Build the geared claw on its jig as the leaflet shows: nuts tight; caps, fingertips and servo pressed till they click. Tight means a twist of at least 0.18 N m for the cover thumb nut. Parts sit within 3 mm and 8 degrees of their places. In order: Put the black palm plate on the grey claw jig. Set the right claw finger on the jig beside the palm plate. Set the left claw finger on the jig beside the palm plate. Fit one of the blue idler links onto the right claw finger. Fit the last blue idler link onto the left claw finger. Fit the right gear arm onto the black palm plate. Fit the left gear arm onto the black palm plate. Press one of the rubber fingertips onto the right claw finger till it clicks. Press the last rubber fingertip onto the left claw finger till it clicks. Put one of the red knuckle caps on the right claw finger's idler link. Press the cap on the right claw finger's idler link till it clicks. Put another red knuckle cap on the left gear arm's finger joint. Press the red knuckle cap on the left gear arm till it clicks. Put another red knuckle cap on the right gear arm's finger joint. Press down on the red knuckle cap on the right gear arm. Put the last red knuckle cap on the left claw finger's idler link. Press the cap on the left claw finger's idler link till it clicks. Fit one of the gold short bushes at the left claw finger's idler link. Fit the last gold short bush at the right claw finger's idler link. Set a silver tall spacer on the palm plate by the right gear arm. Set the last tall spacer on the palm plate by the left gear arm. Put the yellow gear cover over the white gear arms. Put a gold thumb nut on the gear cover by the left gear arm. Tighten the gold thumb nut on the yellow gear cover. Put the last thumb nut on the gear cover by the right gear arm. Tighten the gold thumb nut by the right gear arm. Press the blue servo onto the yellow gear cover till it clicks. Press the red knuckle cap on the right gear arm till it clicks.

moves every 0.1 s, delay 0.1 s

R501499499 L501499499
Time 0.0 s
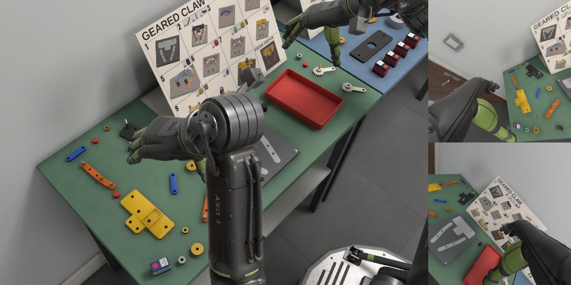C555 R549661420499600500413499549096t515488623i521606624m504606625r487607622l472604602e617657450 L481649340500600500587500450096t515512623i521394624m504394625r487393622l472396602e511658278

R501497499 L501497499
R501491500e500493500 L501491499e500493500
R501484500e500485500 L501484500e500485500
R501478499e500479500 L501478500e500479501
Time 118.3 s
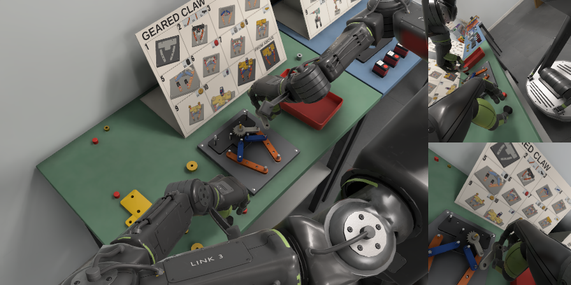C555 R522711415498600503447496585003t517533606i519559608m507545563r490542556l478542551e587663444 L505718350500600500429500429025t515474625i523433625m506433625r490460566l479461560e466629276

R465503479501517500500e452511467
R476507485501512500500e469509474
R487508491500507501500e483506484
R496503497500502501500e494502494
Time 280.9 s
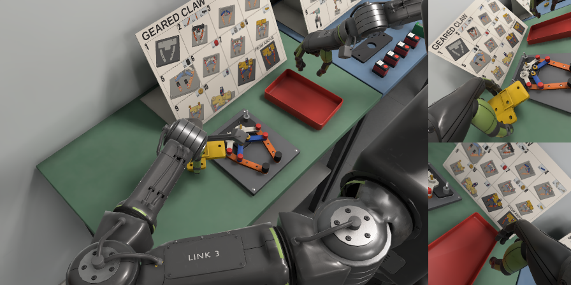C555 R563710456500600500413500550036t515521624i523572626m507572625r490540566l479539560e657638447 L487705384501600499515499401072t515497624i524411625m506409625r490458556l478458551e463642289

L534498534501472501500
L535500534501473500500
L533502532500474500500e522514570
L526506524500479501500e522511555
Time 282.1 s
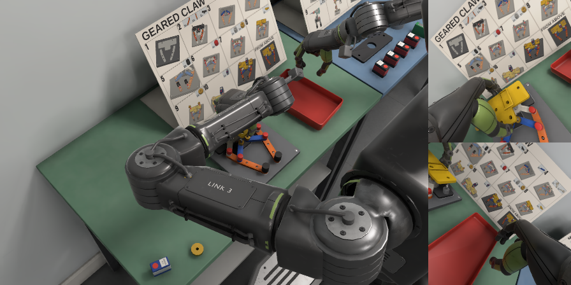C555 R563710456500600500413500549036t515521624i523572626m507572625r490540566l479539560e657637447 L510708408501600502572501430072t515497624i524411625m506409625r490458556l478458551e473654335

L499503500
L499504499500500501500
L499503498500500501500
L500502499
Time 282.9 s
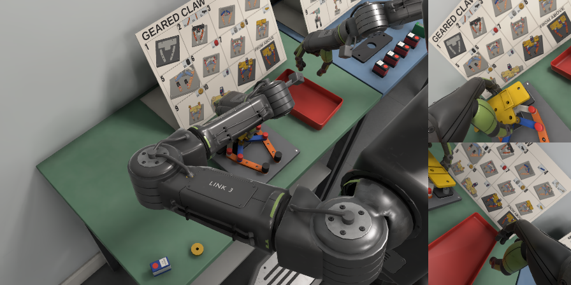C555 R563710456500600500413500550036t515521624i523572626m507572625r490540566l479539560e657637447 L510711408498600501571502430072t514498624i524411625m506409625r490458556l478458551e474656336

hold
L500499498
hold
Lt502489501i498508500m501501500r500499500
L500499499
hold
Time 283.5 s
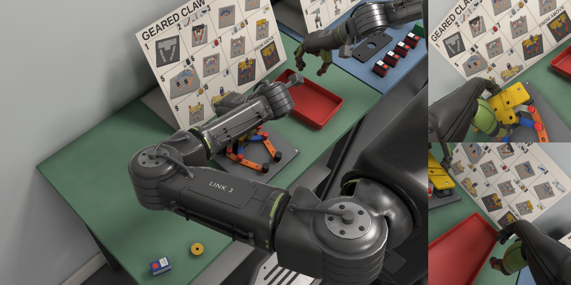C555 R563710456500600500413500549036t515521624i523572626m507572625r490540566l479539560e657637447 L510711408498600501571502430072t515498624i523411625m507410625r490457556l478458551e474656336

L500499498
hold
hold
hold
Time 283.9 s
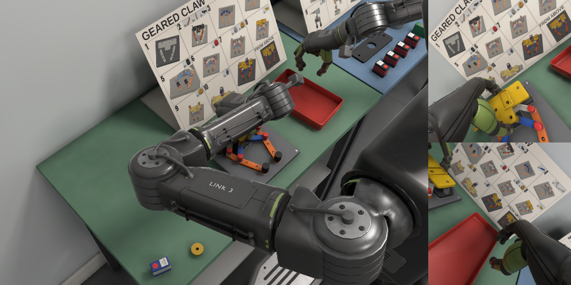C555 R563710456500600500413500550036t515521624i523572626m507572625r490540566l479539560e657637447 L510711408498600501571502430072t515497625i523411625m507410625r490457556l478458551e474656336

L500501499499501499500
L500503499
L499503499
L500503499
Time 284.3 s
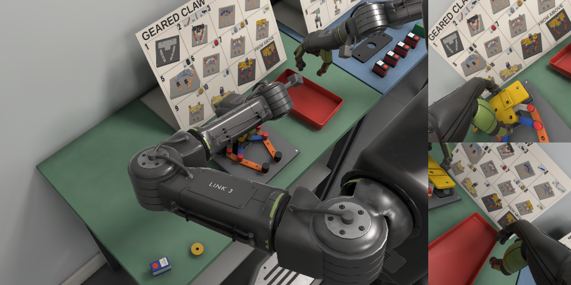C555 R563710456500600500413500549036t515521624i523572626m507572625r490540566l479539560e657637447 L510712408499600500570501429072t515497625i523411625m507410625r490457556l478458551e474656335

L500504499
L500505499
L500505499
L500505499
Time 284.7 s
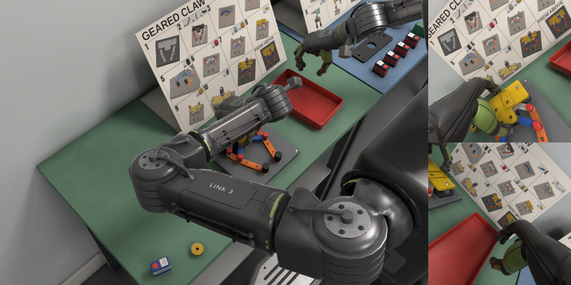C555 R563710456500600500413500549036t515521624i523572626m507572625r490540566l479539560e657637447 L510715408499600500570501429072t516497625i523411625m507410625r490457556l478458551e474658335

hold
L500500498t500490500i501508500m499501500
hold
hold
Lt500492500i500507500
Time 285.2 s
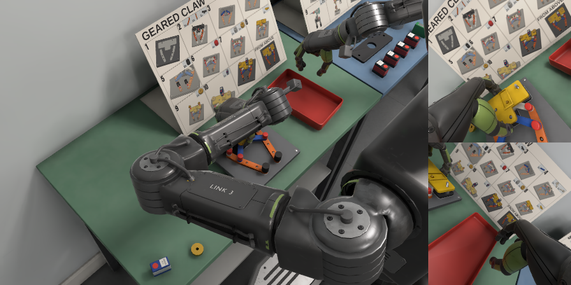C555 R563710456500600500413500550036t515521624i523572626m507572625r490540566l479539560e657637447 L510716408499600501570501429072t516497625i524411625m507410625r490457556l478458551e474659335

L500500499t500497500i500502500m501500500
Lt500501500i500499500m500499500
Lt500503500i499497500m500496500
L500500499500501500500t500504500i499496500m500496500
hold
Lt500501500i500496500m500498500r500502503l500501503
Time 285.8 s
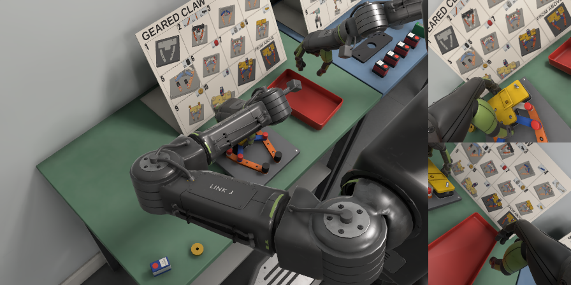C555 R563710456500600500413500549036t515521624i523572626m507572625r490540566l479539560e657637447 L510716408499600500570501428080t515502624i523407625m507406625r490457556l478458551e474659335

Li501498500r500503504
Lr500500505l501502506
Lr500501504l500501503
Lr500500502
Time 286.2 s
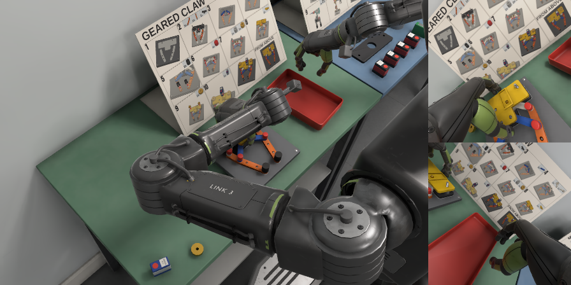C555 R563710456500600500413500549036t515521624i523572626m507572625r490540566l479539560e657637447 L510716408499600500570501428082t515502624i524405625m507405625r490459562l478460556e474659335

Lr500500502l500500502
Lr500500502
L500496499t500493500i500507500m500506500r500501504l501501503
L500485499t500487500i500513500m500512500e498490502
L499475495500501500500t500487500i500513500m500512500e495484499
L493478478500507500500t499488500i500513500m500512500e486485479
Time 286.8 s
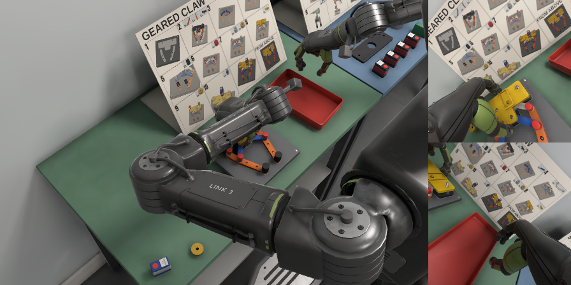C555 R563710456500600500413500550036t515521624i523572626m507572625r490540566l479539560e656637447 L510712408499600501570501428064t516493624i524414625m507413625r490460566l479461559e473655335

L488488460500514500500t499489500i500511500m500512500e477487455
L485495450500517499500t500491500i500505500m500505500e476487440
L484497448500518499500t500498500i500504500m500505500
L485499449499519499500t500498500
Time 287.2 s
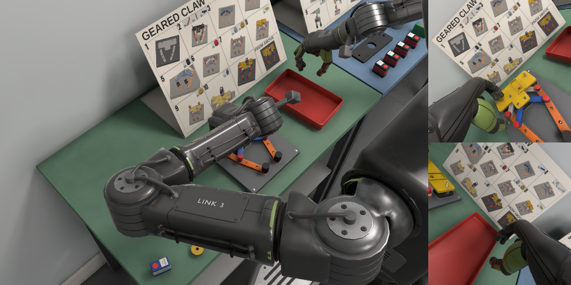C555 R563710456500600500413500549036t515521624i523572626m507572625r490540566l479539560e656637447 L506708394499600501556501417041t515481624i524426625m507425625r490460566l479461559e466651318

L485499449499520499500t500493499i499504500m499505499r500499499
L485499449500519499500t502475494i498512498m499512497r500500498l500499498
L485499449500519499500t501494499i500503499m500503499r500500499l500499500
L485499449500519499500t500507501i501496500m500497501r500500501l500500501
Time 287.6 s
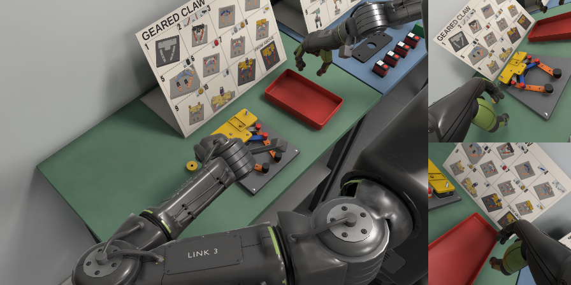C555 R563710456500600500413499550036t515521624i523572626m507572625r490540566l479539560e657637447 L498708368499600500526500403017t516466622i523434624m506434623r490460565l479461558e466643276

L484499450500519499500t499514503
L485499453500518500500i500496501
L486499457500516500500
L487507460500516500500
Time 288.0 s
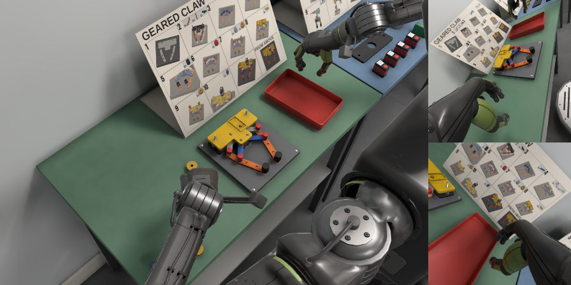C555 R563710456500600500413499550036t515521624i523572626m507572625r490540566l479539560e656637447 L492708349500600500502500400035t515478624i524428625m506428625r490460566l479461560e477639253

L488519462500518500500
L491526471500515500500
L495527485500509500500
L499519495499505500500
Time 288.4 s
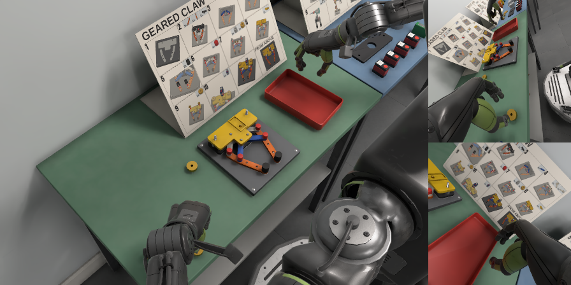C555 R563710456500600500413499549036t515521624i523572626m507572625r490540566l479539560e656637447 L488715333500600501478500402036t515479624i523428625m506428625r490460566l479461560e487637242

L500508499
hold
hold
hold
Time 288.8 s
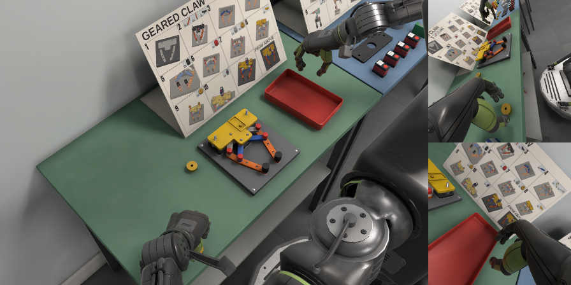C555 R563710456500600500413499549036t515521624i523572626m507572625r490540566l479539560e656637447 L487720332500600500474500403036t515479624i523428625m506428625r490460566l479461560e486637243

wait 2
L501499501
hold
L500499501
hold
